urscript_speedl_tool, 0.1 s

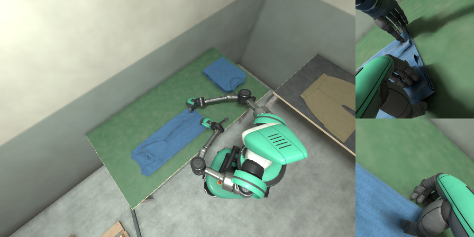R 60 1345 723, 1 100 -6, -64 5 77, 42, tips 15 18 125, 21 75 126, 4 76 125, -12 76 122, -28 78 109. L 196 1347 556, -4 100 8, 63 9 -77, 42, tips 15 -18 124, 21 -75 125, 4 -75 125, -13 -76 122, -28 -78 109. Base. Camera 1366, -4 91 42, 100 4 0

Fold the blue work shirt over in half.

speedl(in_tool([0.001, 0.002, 0.021, 0.00, 0.00, 0.00]), a=5) # right
rq_move(143) # right
set_thumb([0.000, 0.000, 0.000]) # right
set_index([0.000, 0.000, 0.000]) # right
set_middle([0.000, 0.000, 0.000]) # right
set_ring([0.000, 0.000, 0.000]) # right
set_little([0.000, 0.000, 0.000]) # right
speedl(in_tool([0.002, -0.001, 0.019, 0.00, 0.00, 0.00]), a=5) # left
rq_move(143) # left
set_thumb([0.000, 0.000, 0.000]) # left
set_index([0.000, 0.000, 0.000]) # left
set_middle([0.000, 0.000, 0.000]) # left
set_ring([0.000, 0.000, 0.000]) # left
set_little([0.000, 0.000, 0.000]) # left
set_base([0.000, 0.000, 0.00])
